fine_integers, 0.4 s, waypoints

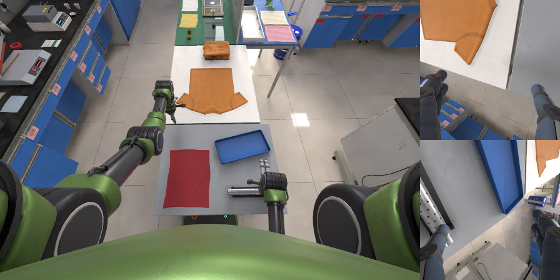R 324 -268 970, 63 -13 -77, 77 -7 64, 126, tips 0 -75 146, 12 74 147, -12 74 147. L 727 221 986, 48 0 -88, -88 0 -48, 126, tips 0 75 145, 12 -74 147, -12 -74 147. Base. Head 0 63. Camera 97 0 1816, 45 0 -89, 0 -100 0
32360,-26786,97040,18879,16796,5424,12610,0,-7495,14554,1152,7369,14672,-1151,7369,14672,72709,22088,98625,-19424,19424,-4930,12610,0,7518,14543,1152,-7409,14653,-1151,-7409,14653,0,0,0,16,10994

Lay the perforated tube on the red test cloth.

27616,-23225,95769,20340,20515,3474,12610,0,-7483,14560,1151,7360,14675,-1151,7360,14675,72708,22076,98620,-19420,19423,-4926,12610,0,7518,14543,1151,-7409,14653,-1151,-7409,14653,20,0,1,-13,10985
